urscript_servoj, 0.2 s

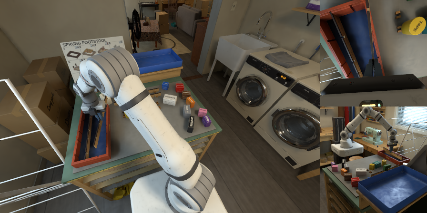R joints -34 37 91 1 52 43, 540 327 122, -3 1 -100, -18 -98 0, 4. Torso joints 544. Base. Camera 0 126 715, 65 -20 -73, -30 -95 0
servoj([-0.5902, 0.6535, 1.5970, 0.0232, 0.9091, 0.7536])
rq_move(246)
set_torso([0.544])
set_base([0.000, 0.000, 0.0000])

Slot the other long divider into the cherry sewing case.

servoj([-0.6460, 0.6488, 1.6343, 0.0270, 0.8814, 0.6774])
rq_move(255)
set_base([0.000, 0.000, -0.0002])
